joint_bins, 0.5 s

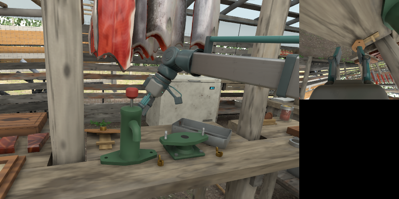R joints 7 93 202 215 23 -74 -34, 1000 -25 94, 35 33 -87, -45 88 15, 46. Torso joints 623. Base. Camera 501 384 297, 72 -65 -23, -66 -75 6

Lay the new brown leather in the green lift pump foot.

115 123 149 149 136 130 128 122 128 128 128 128
